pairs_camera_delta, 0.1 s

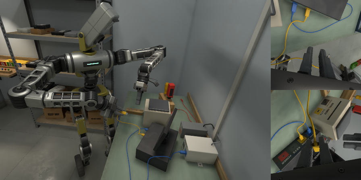R -78 128 843, 64 40 65, 29 -92 28, 15. L 16 76 874, -22 98 -2, -28 -8 -96, 15. Base. Camera 697, 5 -88 -47

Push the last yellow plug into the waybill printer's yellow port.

R: position x=+13 y=+8 z=+44 rotation rx=-8.8 ry=-4.1 rz=+1.3 grip=-15 | L: position x=+53 y=-8 z=+35 rotation rx=+14.0 ry=+3.6 rz=-4.0 grip=-12 | base forward=+0 left=+0 turn_left=+0.0
